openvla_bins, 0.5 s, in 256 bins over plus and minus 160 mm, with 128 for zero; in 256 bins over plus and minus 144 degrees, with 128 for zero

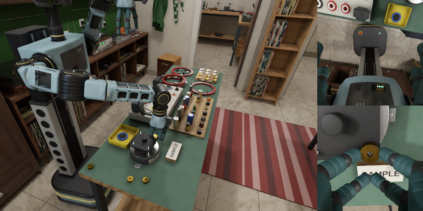R 0 141 827, -3 83 56, 39 -51 77, 18, tips 18 -17 131, 19 17 131, -19 7 128, -19 -7 128. L -134 -337 800, -3 83 56, -19 54 -82, 112, tips 19 66 131, 19 -66 131, -19 -66 131, -19 66 131. Base. Camera 680, 3 -83 -56

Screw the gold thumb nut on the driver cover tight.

127 129 126 128 134 132 8 128 126 129 128 131 129 128 131 129 128 125 129 128 128 128 128 128 128 255 128 128 128 128 128 128 128 128 128 128 128 128 128 128 128
